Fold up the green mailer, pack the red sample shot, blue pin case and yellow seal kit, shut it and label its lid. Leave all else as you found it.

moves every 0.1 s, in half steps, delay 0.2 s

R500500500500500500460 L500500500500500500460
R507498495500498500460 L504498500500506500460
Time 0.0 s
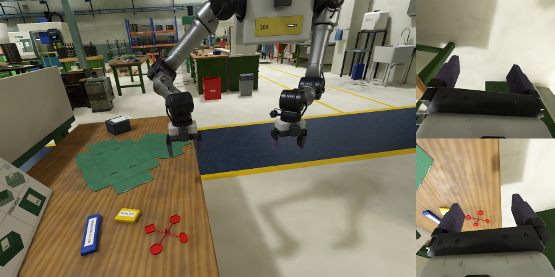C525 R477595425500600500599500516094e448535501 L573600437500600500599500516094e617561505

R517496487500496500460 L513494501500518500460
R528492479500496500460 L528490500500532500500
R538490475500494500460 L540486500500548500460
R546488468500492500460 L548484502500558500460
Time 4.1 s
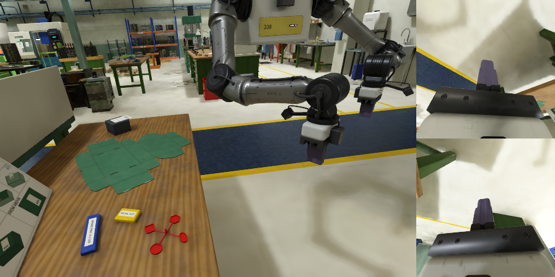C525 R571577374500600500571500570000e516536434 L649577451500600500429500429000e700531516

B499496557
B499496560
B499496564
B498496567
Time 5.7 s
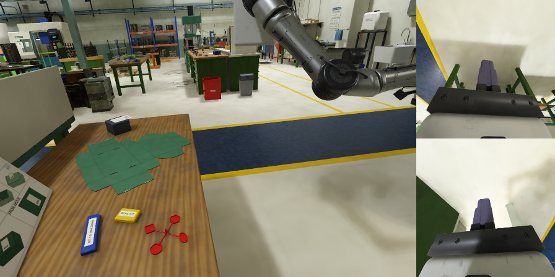C525 R682577427499600500493500600000e601536424 L674577536500600500508500400000e658531617

B492497586
B493498585
B493498585
B493498584
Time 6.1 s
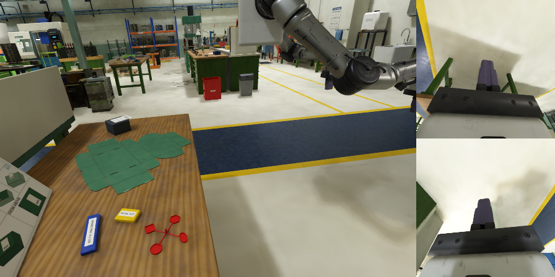C525 R701577461499600500467500594000e623536437 L664577564500600500533500406000e628531638

B492499583
B493500581
B493500580
B493500578
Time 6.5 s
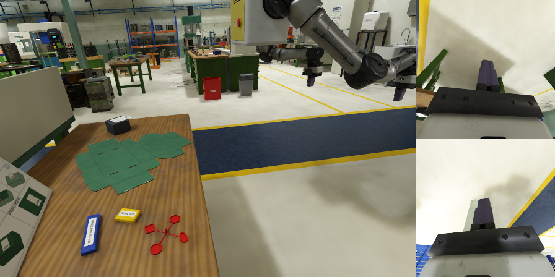C525 R711577499500600500444500583000e642536456 L649577590500600500556500417000e595531651

B494501576
B495501573
B495501571
B495502568
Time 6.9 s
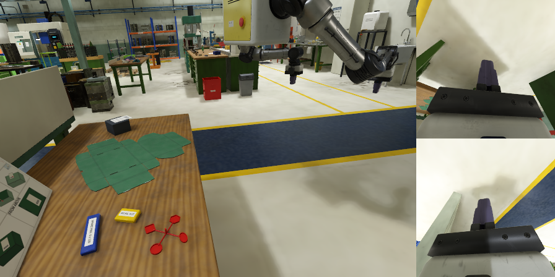C525 R711577536500600499426500567000e654536478 L629577609500600500574500433000e562531657

B496502565
B496501561
B497501558
B498502554
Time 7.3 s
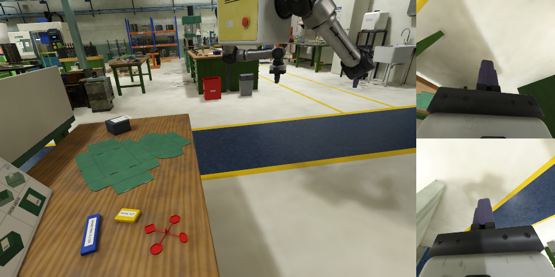C525 R703577569500600500413500550000e660536500 L608577624500600500587500450000e533531655

B498501551
B497501547
B498502543
B499501538
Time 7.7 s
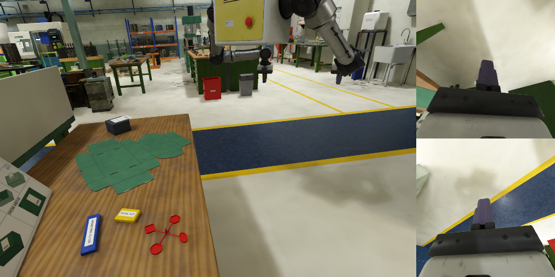C525 R693577594500600500406500535000e662536519 L590577632500600500594500466000e510531650

B499500534
B499501529
B499501525
B499501521
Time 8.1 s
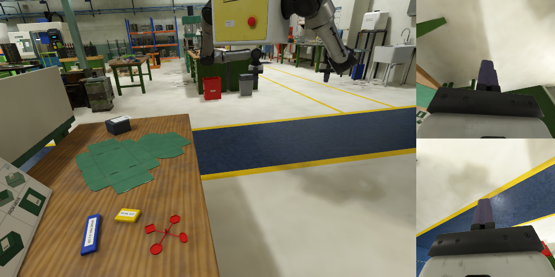C525 R684577610500600500403500523000e661536532 L577577635500600500597500477000e495531644

B500501516
B500500511
B500499506
hold
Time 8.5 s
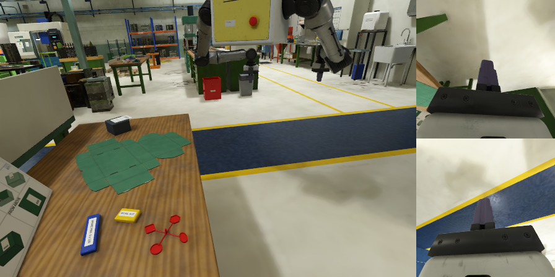C525 R677577619500600500401500517000e660536539 L569577637500600500599500484000e487531641

B500501503
B499501508
B499500514
B500500518
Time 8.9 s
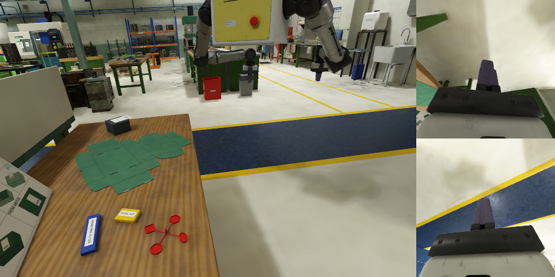C525 R676577621500600500401500515000e660536541 L568577637500600500599500485000e486531640

B500501522
B499501527
B499501532
B499501536
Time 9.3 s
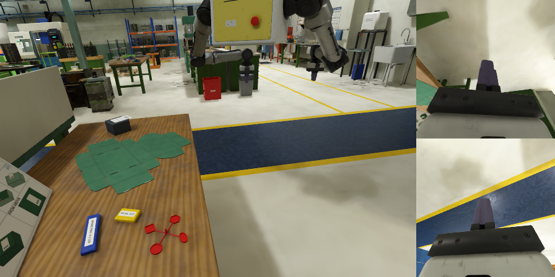C525 R671577627500600500401500510000e659536547 L562577638500600500600500490000e480531636

B499501540
B499502545
B498502549
B498502552
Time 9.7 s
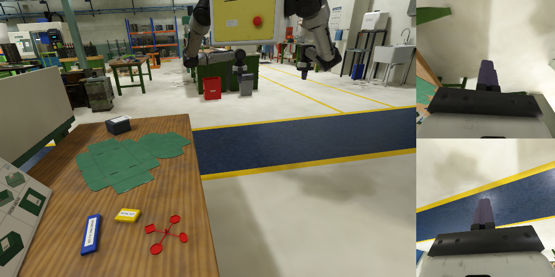C525 R659577640500600500400500499000e656536558 L549577639500600500600500501000e468531628

B499503556
B499504560
B498504563
B498504566
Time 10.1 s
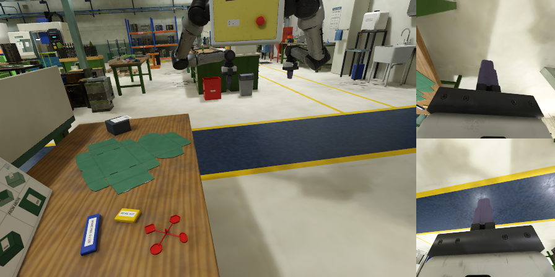C525 R639577656500600499401500484000e648536575 L530577637500600500599500517000e451531614

B498504569
B498505572
B499506575
B499506577
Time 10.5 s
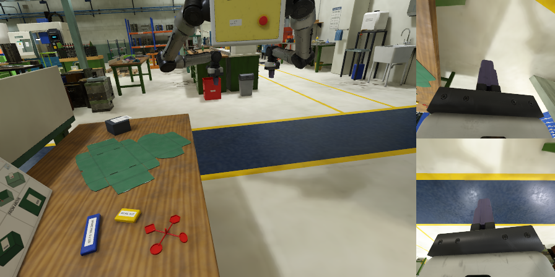C525 R609577671500600500407500464000e635536594 L506577631500600500593500536000e434531593

B499506579
B500507581
B500507582
B500508583
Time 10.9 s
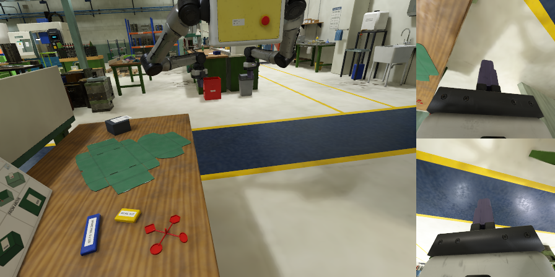C525 R571577682500600500418500443000e614536613 L480577619500600500582500557000e419531565

B501508584
B502508586
B502508586
B503507586
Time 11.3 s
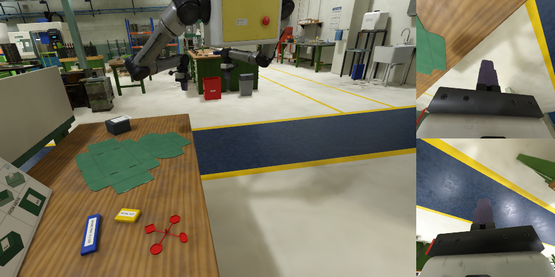C525 R527577684500600500435500424000e586536628 L456577600500600500565500576000e410531532

B503507586
B503507586
B504507585
B505507584
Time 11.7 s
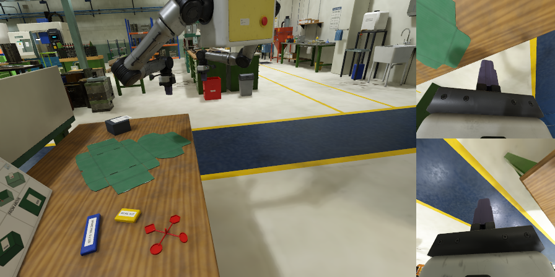C525 R483577675501600500457500410000e554536636 L436577576500600500543500590000e410531498

B505506583
B504505582
B505505580
B505504578
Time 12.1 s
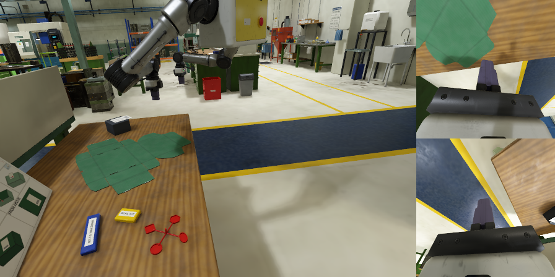C525 R443577656501600500481500402000e522536637 L423577548500600500518500598000e418531466

B505504576
B505503574
B505503571
B504503568
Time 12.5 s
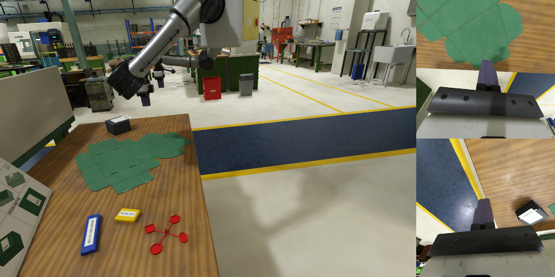C525 R411577631501600500506500400000e493536631 L418577521500600500494500600000e432531440

B504502565
B504501562
B503501559
B503501555
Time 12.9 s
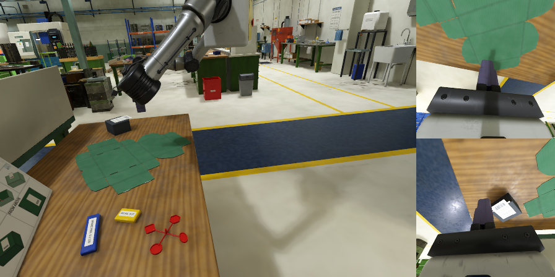C525 R389577603501600500526500404000e469536621 L419577497500600500473500596000e450531421

B503501551
B503501529
hold
B502500498
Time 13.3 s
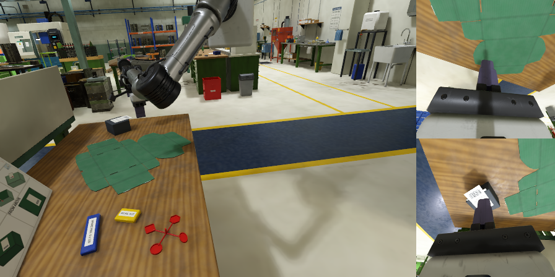C525 R377577578501600500542500409000e452536610 L424577479500600500457500590000e467531410

hold
B502501500
hold
hold
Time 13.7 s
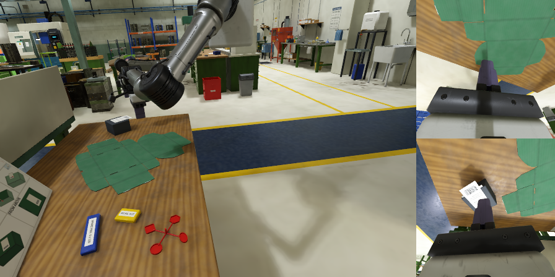C525 R375577577500600500543500410000e450536609 L423577478500600500456500590000e468531409

B501499500
hold
hold
hold
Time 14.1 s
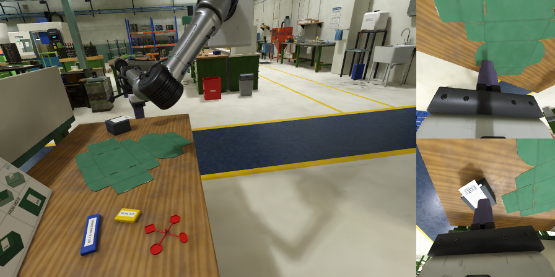C525 R375577576500600500544500410000e449536609 L423577478500600500456500590000e467531409

hold
hold
hold
hold
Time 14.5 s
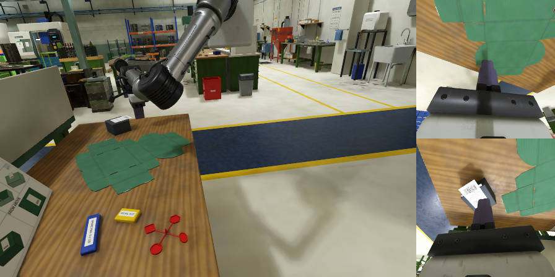C525 R375577576500600500544500410000e449536609 L423577478500600500456500590000e467531409

R500506500 L500506500
R500518500e500518500 L500518500e500518500
R500532500e500536500 L500532500e500534500
R502544499e500544500 L502544499e500544500
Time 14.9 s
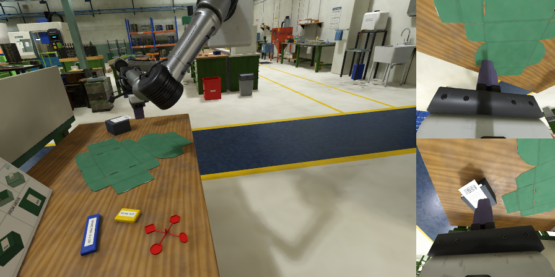C525 R374578576500600500544500410000e449536608 L423578478500600500456500590000e467531409

R500552500e502544499 L500552500e503544501
R500548500e502542499 L500548500e501544502
R500544500e500542500 L500544500e500542500
R500542500e500542500 L500542500e500542500
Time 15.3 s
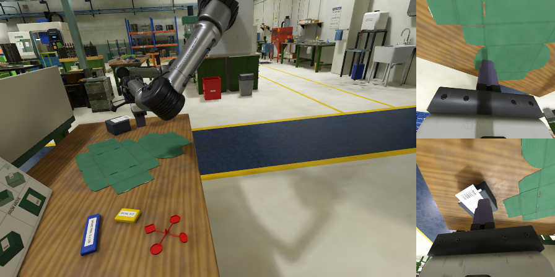C525 R375589576500600500544500410000e450545608 L423589478500600500456500590000e467540409

R500540500e500540500 L500540500e500540500
R500536500e500538500 L500536500e500538500
R500538500e500538500 L500538500e500538500
R500536500e500538500 L500536500e500538500
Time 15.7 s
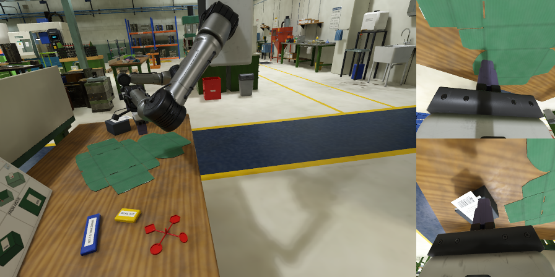C525 R375598576500600500544500410000e450554608 L423598478500600500456500590000e467549409

R500528500e499536503 L500528500e497536499
Re497524503 L500512500e497522497
R498502501
hold
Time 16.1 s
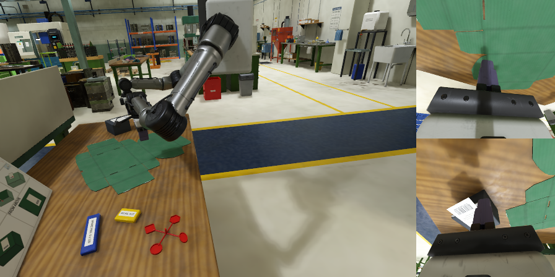C525 R375604576500600500544500410000e449562608 L423605478500600500456500590000e467557409

L500502500
hold
R501502497 L502502499
R497500480500496500500 L508502488500496500500
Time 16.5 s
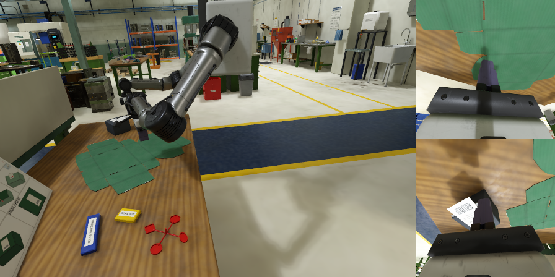C525 R374604576500600500544500410000e449563609 L423604478500600500456500590000e467558409

R492502456500492500500 L520502473500492500500
R487504424500486500500 L531502452500486500500
R484504399500480500500 L541504438500482500500
R483504389500480500500 L545506432500480500500
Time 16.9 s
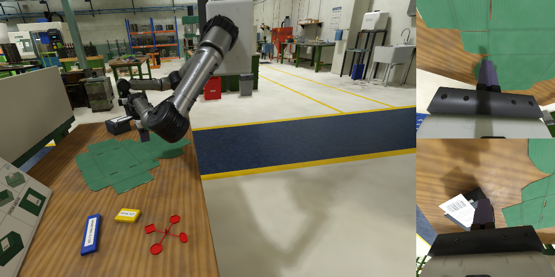C525 R373605570500600500547500412000e448563606 L426605474500600500452500588000e469557406

R483512396500480500500 L545512437500480500500
R487534419500484500500 L536534453500484500500
R491558448501490502500 L523560470499490498500
R498578477 L510578488
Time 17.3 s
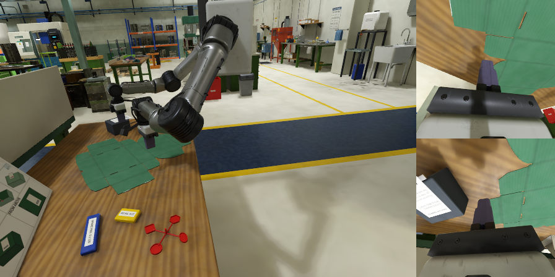C525 R369607547501600500560500420000e441559589 L435607460499600500440500580000e481552395

R500584494498498501500 L504584499
R502576499 L500574504
R502558499 L499558503
R501536497 L496536501501500502500
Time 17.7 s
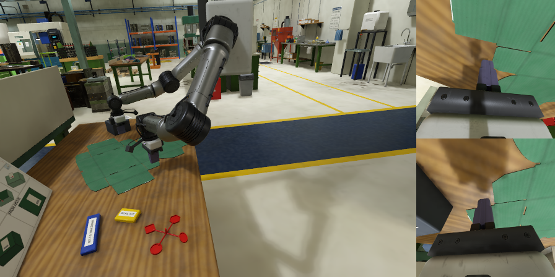C525 R369624542501600500563500422000e440558577 L437624457501600500438501578000e486555395

R499518498 L498518501
R500510500 L500512500
R501510502 L501510502
R503510501 L501508502
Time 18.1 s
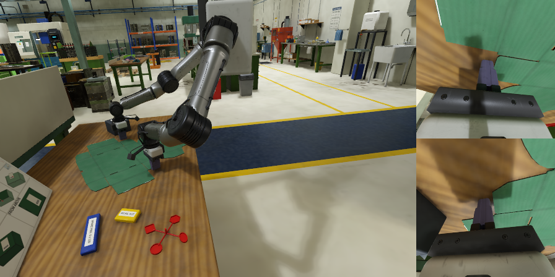C525 R369631542500600500563500422000e440557572 L437631457500600500438500578000e486559398

R500508500 L500508500
hold
R499508498 L499508498
hold
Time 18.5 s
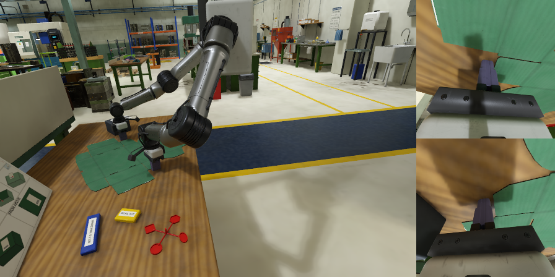C525 R369632542500600500563500422000e439556571 L437632458500600500438500578000e486559398

hold
R504506494 L497506503
R509504490 L493506509
R513504484 L488504515
R513504484 L485504518
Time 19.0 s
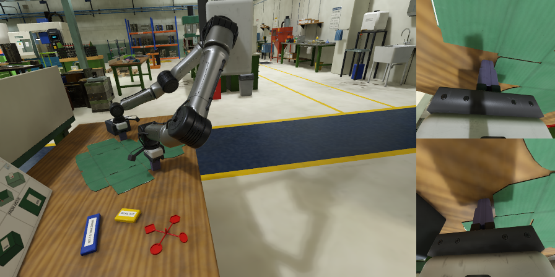C525 R369632542500600500563500422000e440557571 L437632458500600500438501578000e486559399

L488504515
R509502490 L492502512
R509494490 L492494512
R509484490 L490484514
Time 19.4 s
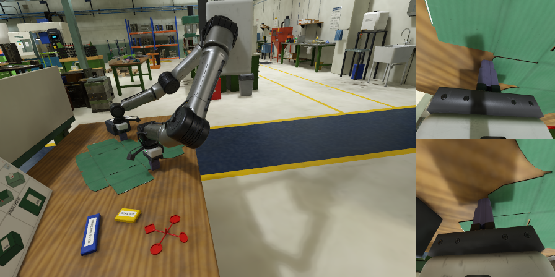C525 R370632540499600501563501422000e441558572 L436632459501600499438502578000e485560400

R510478486491500493500 L488474515512500508500
R511476483482500485500 L488472513518500515500
R512478481476498481500 L488474513522500520500
R514482480476498481500 L487476516525500521500
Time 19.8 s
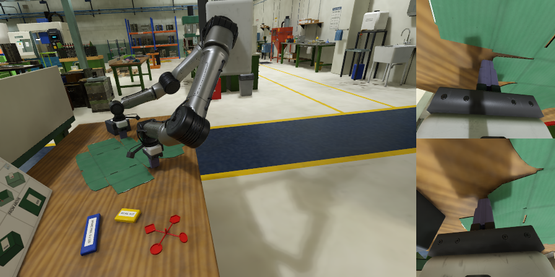C525 R371628540502600498562497422000e441559574 L435629460498600502438497578000e485559399

R517486477476500481500 L485480518525500521500
R518490474476500481500 L482486521524500519500
R523496470479498482500 L478490527521500518500
R526498467482498485500 L475490531519500516500
